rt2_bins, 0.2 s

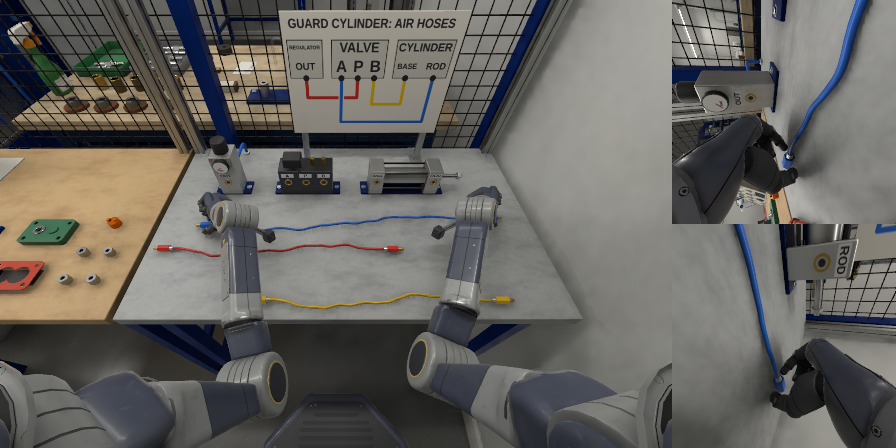R 591 -422 14, 3 -73 -68, 100 4 0, 17, tips 15 24 125, 15 69 126, 6 44 74, -10 40 66, -21 39 60. L 568 342 14, -2 73 -68, -100 -3 0, 17, tips 15 -24 125, 15 -69 125, 6 -44 74, -10 -40 66, -22 -39 60. Base. Head 0 52. Camera 109 0 595, 62 0 -79, 0 -100 0

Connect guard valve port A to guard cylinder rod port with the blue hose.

0 128 128 128 128 128 128 229 128 133 128 128 124 128 128 128 128 128 128 128 128 128 128 128 128 128 128 128 128 229 128 123 128 128 131 128 128 128 128 128 128 128 128 128 128 128 128 128 128 128
